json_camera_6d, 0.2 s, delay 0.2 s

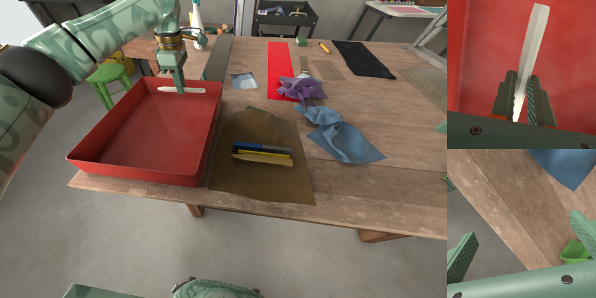R 409 -1 265, 0 62 78, 47 -69 55, 110. L -139 -201 503, 0 61 79, -7 79 -61, 15. Base. Head 8 52. Camera 366, 0 -62 -79
{"right": {"position": [0.409, -0.001, 0.265], "rotation": [-0.882, -0.367, 0.296, 0.472, -0.690, 0.549], "gripper": 0.110}, "left": {"position": [-0.139, -0.201, 0.503], "rotation": [0.997, 0.058, -0.044, -0.073, 0.791, -0.607], "gripper": 0.015}, "base": [0.000, 0.000, 0.000], "head": [0.139, 0.906]}

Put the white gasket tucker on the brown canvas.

{"right": {"position": [0.409, -0.001, 0.265], "rotation": [-0.882, -0.367, 0.296, 0.472, -0.691, 0.548], "gripper": 0.110}, "left": {"position": [-0.091, -0.181, 0.448], "rotation": [0.996, 0.075, -0.056, -0.094, 0.792, -0.603], "gripper": 0.009}, "base": [0.000, 0.000, 0.000], "head": [0.140, 0.906]}
